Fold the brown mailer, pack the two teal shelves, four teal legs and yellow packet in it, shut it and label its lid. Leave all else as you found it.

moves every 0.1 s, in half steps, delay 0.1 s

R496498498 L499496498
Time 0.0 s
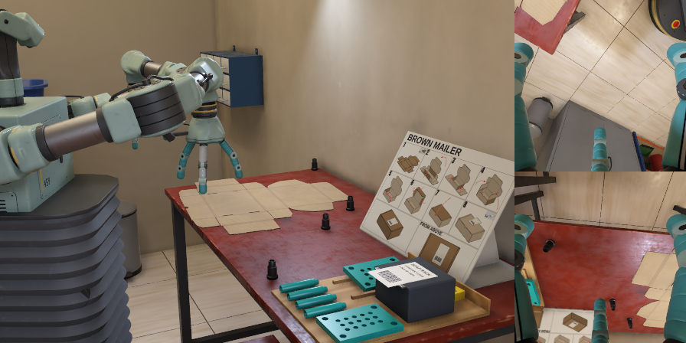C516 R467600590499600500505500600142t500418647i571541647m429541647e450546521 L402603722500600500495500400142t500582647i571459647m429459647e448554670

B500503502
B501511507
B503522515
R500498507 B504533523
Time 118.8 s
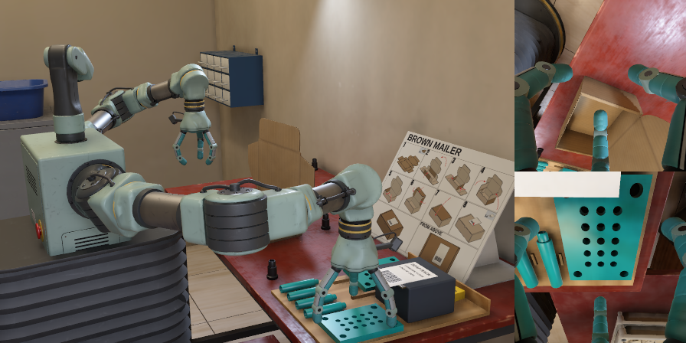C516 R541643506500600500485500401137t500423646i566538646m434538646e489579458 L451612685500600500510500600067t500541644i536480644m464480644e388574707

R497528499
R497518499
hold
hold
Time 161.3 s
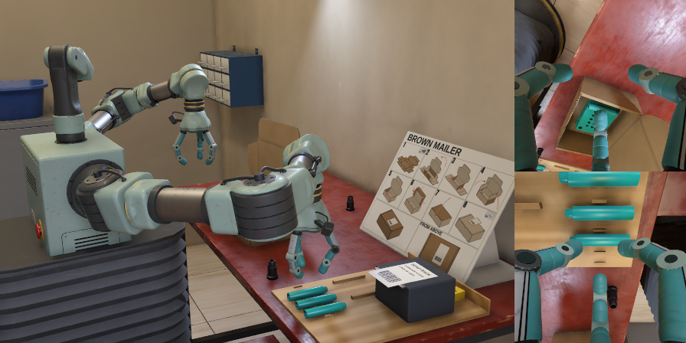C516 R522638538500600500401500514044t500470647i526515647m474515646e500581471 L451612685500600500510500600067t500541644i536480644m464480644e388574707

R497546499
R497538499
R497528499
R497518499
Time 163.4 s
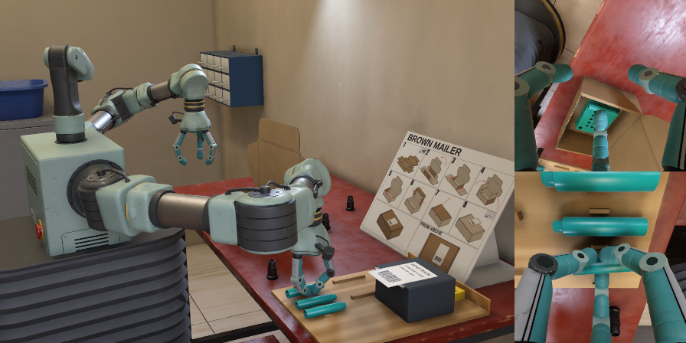C516 R522646538500600500401500514014t500487645i511503643m482512647e500583471 L451612685500600500510500600067t500541644i536480644m464480644e388574707

R498432501i497507501m512488493
R500420500
R500414500e499454510
R497420499i497506500m511489493e498456508
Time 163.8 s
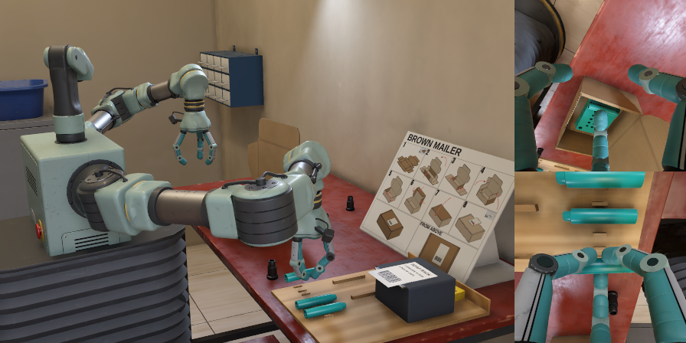C516 R522636538500600500401500514015t500487645i511504644m481511647e500580471 L451612685500600500510500600067t500541644i536480644m464480644e388574707

R497436499e499468505
R497458499
Rt500504498i496499498m513493494
hold
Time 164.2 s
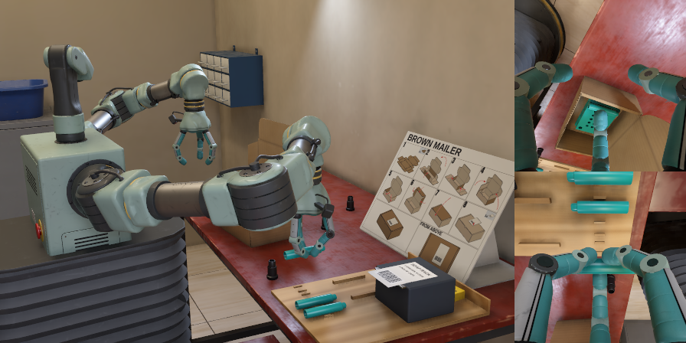C516 R522625538500600500401500514015t500487645i510505644m480511647e499574471 L451612685500600500510500600067t500541644i536480644m464480644e388574707

hold
hold
R488486528
R477478560500498500500
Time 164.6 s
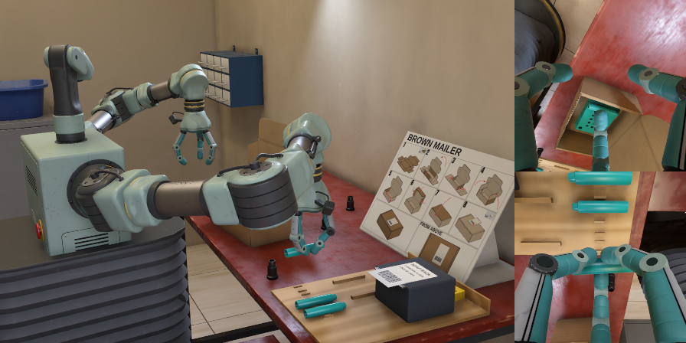C516 R522624538500600500401500514015t500487645i511503644m481512647e499574472 L451612685500600500510500600067t500541644i536480644m464480644e388574707

R470480606500494500500i495502498m511491494
R469492637500492500500
R468502655500490500500
R468506663500490500500
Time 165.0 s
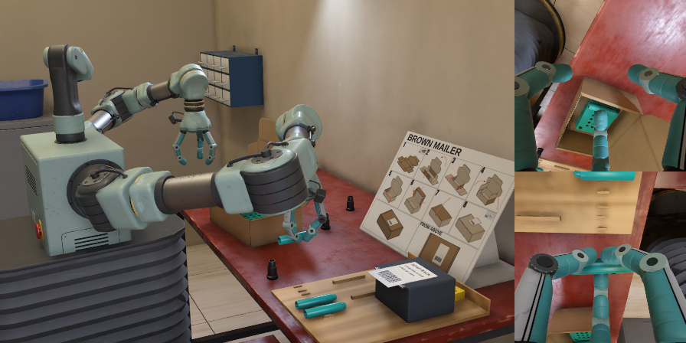C516 R518622556500600500401500511015t500487645i510503643m481512647e508570490 L451612685500600500510500600067t500541644i536480644m464480644e388574707

R465508662502490499500t500505497i494501498m513490494
R464506660502490499500t500504498i496502499m511490495
R461506658502492499500i495502499m512490494
R455504656502494499500t500505498i494501498m513489493
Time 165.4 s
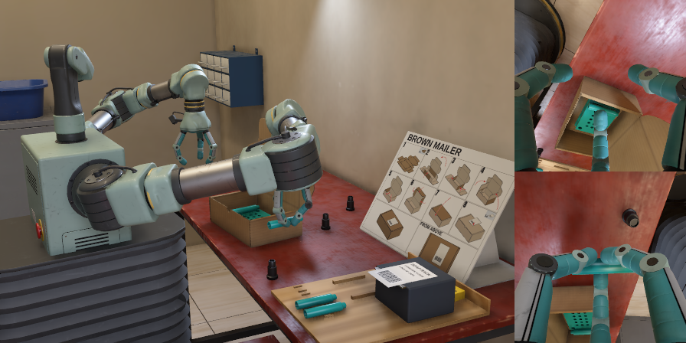C516 R512623584500600499400500505014t500487645i510503643m481511647e514569517 L451612686500600500510500600067t500541644i536480644m464480644e388574707

R447502654502496499500t500504498i496503499m511491494
R439500652502496499500t500505497i495502498m513490493
R436500651t500504498i496503499m512491494
R435500650t500505497i495502498m513490493
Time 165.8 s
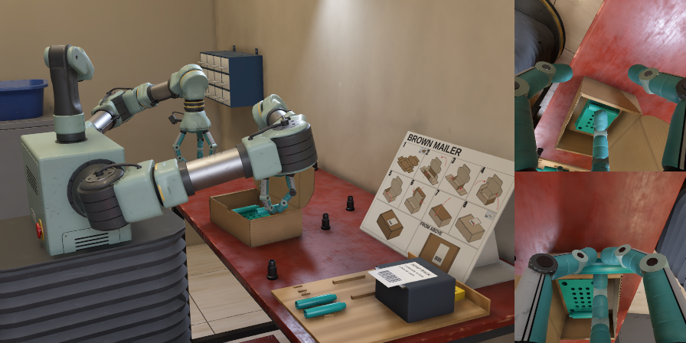C516 R505624607500600499400500503014t500487645i510504643m481511647e512569538 L451612686500600500510500600067t500541644i536480644m464480644e388574707

R437500649503498501500t500506498i493501498m514489493
R442502646t500507497i492500497m516488492
R457508636
R477518623
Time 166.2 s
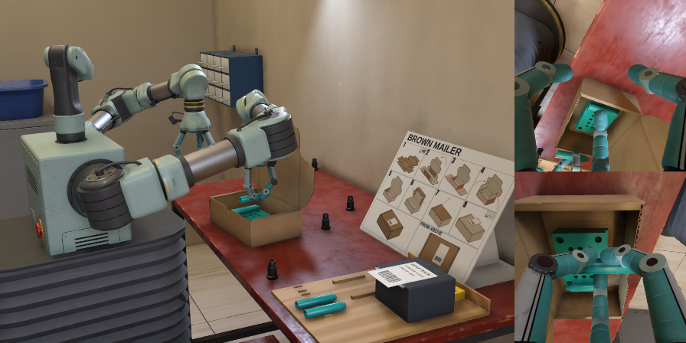C516 R493625637500600499400500501014t500488645i510503643m481511647e500569570 L451612686500600500510500600067t500541644i536480644m464480644e388574707

R492534593i493501497m516488491
R502552562
R503566528
R503570510t500505498i495503499m514489493
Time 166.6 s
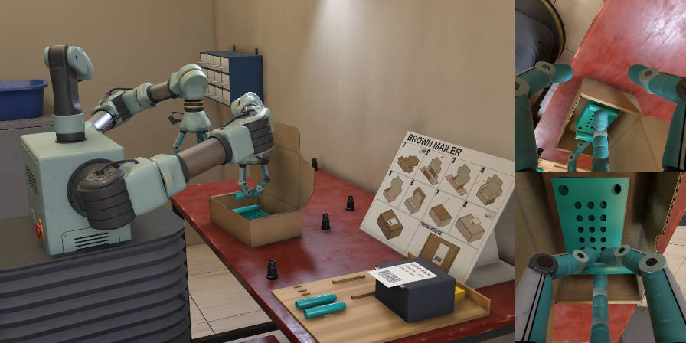C516 R491630652499600500400499501014t500488645i510503643m481511647e493573581 L451612686500600500510500600067t500541644i536480644m464480644e388574707

R501560497t500504499i497504500m512490494
R500546496t500504498
R498528497
R499516498i496503499
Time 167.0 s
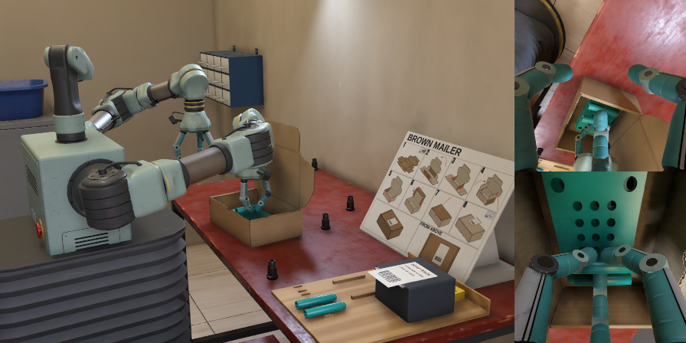C516 R491642653500600500400500501015t500487645i510504644m481511647e493581582 L451612686500600500510500600067t500541644i536480644m464480644e388574707

R501506497
hold
hold
R498498497
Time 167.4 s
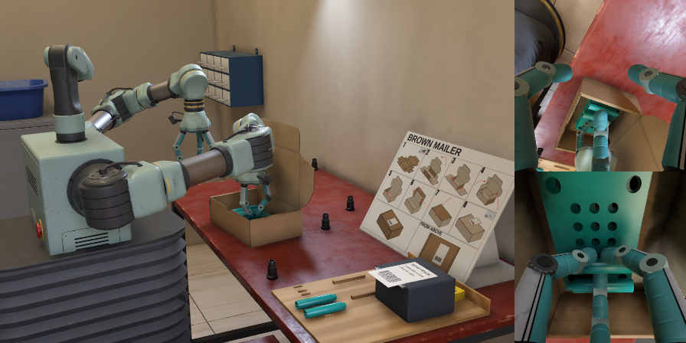C516 R492644653500600500400500501015t500487645i510504644m481511647e493582582 L451612686500600500510500600067t500541644i536480644m464480644e388574707

hold
Rt500503498i497502499m509492495
Rt500501500i499501500m503497499
Rt500499500i501500500m499500500
Rt500498500i502501500m498501500
